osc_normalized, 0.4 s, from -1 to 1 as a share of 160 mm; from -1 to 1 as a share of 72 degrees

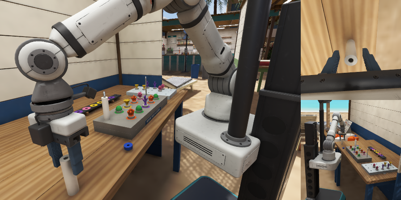R 71 621 79, 0 0 -100, -87 -50 0, 50. Base. Camera -263 633 314, 77 -56 -31, -59 -80 -2

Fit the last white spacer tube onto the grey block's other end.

[0.000, 0.000, 0.000, 0.000, 0.000, 0.000, 0.68, 0.000, 0.000, 0.000]
